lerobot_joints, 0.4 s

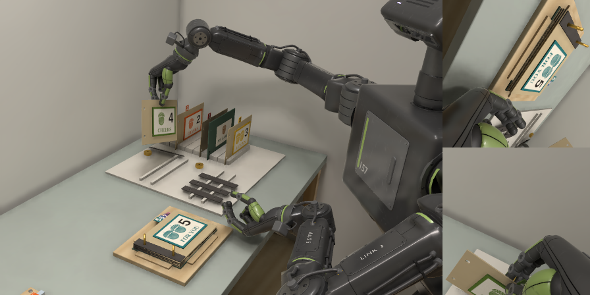R joints 87 80 -70 84 77 -76 48, 498 -532 1071, 7 29 -95, 77 -62 -13, 0, tips 15 41 124, 24 53 125, 6 52 125, -10 42 57, -22 42 51. L joints 57 6 -108 117 -18 -72 -109, 344 -188 942, 56 -78 28, -36 8 93, 18, tips 15 -30 124, 24 -64 125, 6 -63 126, -10 -40 66, -22 -39 60. Torso joints 420. Base. Camera 567 738 1528, -18 -89 -42, -98 17 7
{"right_j1.pos": 87.3, "right_j2.pos": 80.4, "right_j3.pos": -69.9, "right_j4.pos": 84.3, "right_j5.pos": 77.3, "right_j6.pos": -76.2, "right_j7.pos": 48.1, "right_grip.pos": 0, "right_thumb_x.pos": 15.1, "right_thumb_y.pos": 41.1, "right_thumb_z.pos": 124.1, "right_index_x.pos": 23.7, "right_index_y.pos": 52.8, "right_index_z.pos": 125.3, "right_middle_x.pos": 6.4, "right_middle_y.pos": 52.4, "right_middle_z.pos": 125.1, "right_ring_x.pos": -10.1, "right_ring_y.pos": 41.6, "right_ring_z.pos": 56.5, "right_little_x.pos": -21.9, "right_little_y.pos": 41.7, "right_little_z.pos": 51.0, "left_j1.pos": 57.4, "left_j2.pos": 6.0, "left_j3.pos": -107.7, "left_j4.pos": 117.3, "left_j5.pos": -18.3, "left_j6.pos": -71.8, "left_j7.pos": -109.0, "left_grip.pos": 19, "left_thumb_x.pos": 14.7, "left_thumb_y.pos": -29.9, "left_thumb_z.pos": 124.1, "left_index_x.pos": 23.8, "left_index_y.pos": -63.6, "left_index_z.pos": 125.3, "left_middle_x.pos": 6.3, "left_middle_y.pos": -63.2, "left_middle_z.pos": 125.5, "left_ring_x.pos": -10.2, "left_ring_y.pos": -39.8, "left_ring_z.pos": 65.7, "left_little_x.pos": -21.6, "left_little_y.pos": -39.2, "left_little_z.pos": 59.6, "t1.pos": 420.4, "forward.pos": 0.0, "left.pos": 0.0, "turn_left.pos": 0.0}

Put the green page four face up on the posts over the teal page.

{"right_j1.pos": 84.7, "right_j2.pos": 97.0, "right_j3.pos": -73.3, "right_j4.pos": 97.9, "right_j5.pos": 108.0, "right_j6.pos": -69.0, "right_j7.pos": 53.5, "right_grip.pos": 0, "right_thumb_x.pos": 16.2, "right_thumb_y.pos": 57.1, "right_thumb_z.pos": 118.1, "right_index_x.pos": 21.9, "right_index_y.pos": 45.3, "right_index_z.pos": 122.4, "right_middle_x.pos": 5.5, "right_middle_y.pos": 44.0, "right_middle_z.pos": 120.7, "right_ring_x.pos": -10.5, "right_ring_y.pos": 41.4, "right_ring_z.pos": 56.9, "right_little_x.pos": -21.4, "right_little_y.pos": 41.6, "right_little_z.pos": 50.9, "left_j1.pos": 62.5, "left_j2.pos": 4.1, "left_j3.pos": -115.3, "left_j4.pos": 108.2, "left_j5.pos": -36.2, "left_j6.pos": -58.0, "left_j7.pos": -112.5, "left_grip.pos": 19, "left_thumb_x.pos": 14.5, "left_thumb_y.pos": -29.9, "left_thumb_z.pos": 124.0, "left_index_x.pos": 23.8, "left_index_y.pos": -63.6, "left_index_z.pos": 125.3, "left_middle_x.pos": 6.3, "left_middle_y.pos": -63.3, "left_middle_z.pos": 125.5, "left_ring_x.pos": -10.2, "left_ring_y.pos": -39.8, "left_ring_z.pos": 65.7, "left_little_x.pos": -21.3, "left_little_y.pos": -39.2, "left_little_z.pos": 59.8, "t1.pos": 416.3, "forward.pos": 0.0, "left.pos": 0.0, "turn_left.pos": 0.0}
